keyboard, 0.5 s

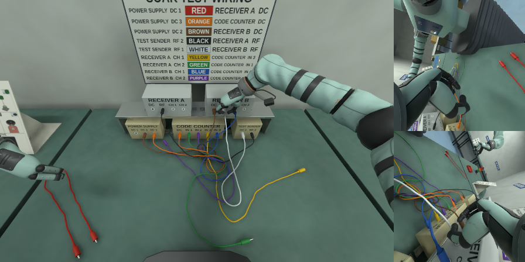R 107 380 446, -5 97 25, -98 0 -20, 4, tips 20 27 90, 15 49 92, 5 37 53. L -352 353 181, 12 94 32, -94 1 34, 8, tips 15 -25 90, 14 -55 92, 5 -36 62. Base. Head 0 39. Camera 553, 0 74 68, 100 0 0

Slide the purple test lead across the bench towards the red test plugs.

R> a66 f16 s77 k5 q10 l2 z5 thumb -4 -1 1 index -1 4 0 middle 0 -1 8
